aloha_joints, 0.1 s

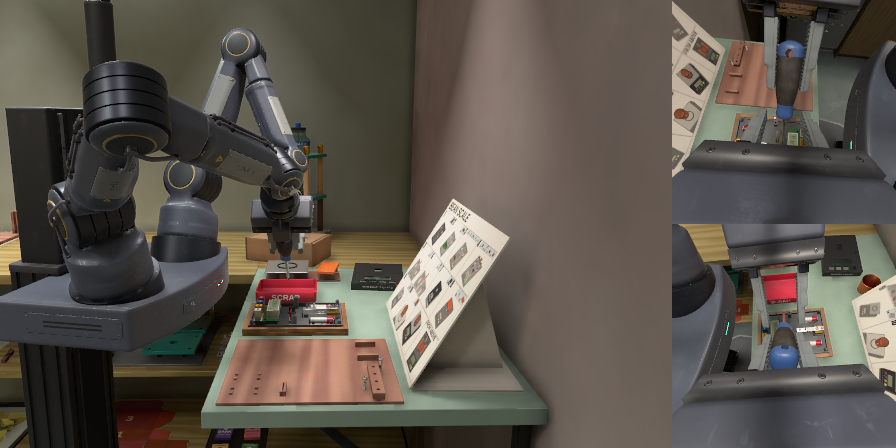R joints 37 49 66 122 -30 37 -55, 338 11 193, -14 69 -71, 98 20 0, 33. L joints -4 17 -4 137 59 30 -133, 329 60 174, 15 -69 -71, -98 -20 0, 48. Torso joints 567. Base. Camera 616 -1023 443, -16 97 -19, 99 17 1
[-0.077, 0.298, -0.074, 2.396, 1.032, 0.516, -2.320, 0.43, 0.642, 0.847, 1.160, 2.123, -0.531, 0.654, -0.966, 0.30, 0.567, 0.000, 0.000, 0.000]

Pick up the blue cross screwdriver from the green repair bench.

[0.012, 0.216, -0.172, 2.390, 0.860, 0.647, -2.302, 0.44, 0.643, 0.848, 1.161, 2.123, -0.531, 0.654, -0.966, 0.00, 0.567, 0.000, 0.000, 0.000]
